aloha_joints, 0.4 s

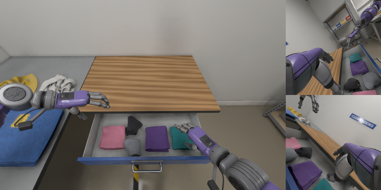R joints -22 42 -3 133 21 -21 7, 317 -181 862, 38 19 -91, 81 40 42, 53, tips 15 19 124, 21 103 125, 4 70 125, -13 72 122. L joints 34 76 -33 117 123 -40 -66, 383 191 971, 12 -36 -93, -31 87 -38, 92, tips 15 7 124, 21 -101 125, 4 -100 125, -13 -101 121. Torso joints 480. Base. Head 0 50. Camera 138 0 1366, 64 0 -77, 0 -100 0
[0.598, 1.335, -0.578, 2.040, 2.138, -0.699, -1.146, 0.96, 0.015, 0.007, 0.124, 0.021, -0.101, 0.125, 0.004, -0.100, 0.125, -0.013, -0.101, 0.121, -0.388, 0.729, -0.051, 2.323, 0.375, -0.366, 0.125, 0.55, 0.015, 0.019, 0.124, 0.021, 0.103, 0.125, 0.004, 0.070, 0.125, -0.013, 0.072, 0.122, 0.480, 0.000, 0.000, 0.000, -0.001, 0.871]

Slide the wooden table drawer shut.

[0.597, 1.336, -0.578, 2.041, 2.139, -0.699, -1.147, 0.95, 0.015, 0.007, 0.124, 0.021, -0.101, 0.125, 0.004, -0.100, 0.125, -0.013, -0.101, 0.121, -0.586, 0.580, -0.027, 2.335, 0.257, -0.243, 0.069, 0.48, 0.015, 0.023, 0.124, 0.021, 0.103, 0.125, 0.004, 0.064, 0.125, -0.013, 0.064, 0.122, 0.480, 0.000, 0.000, 0.000, -0.002, 0.868]
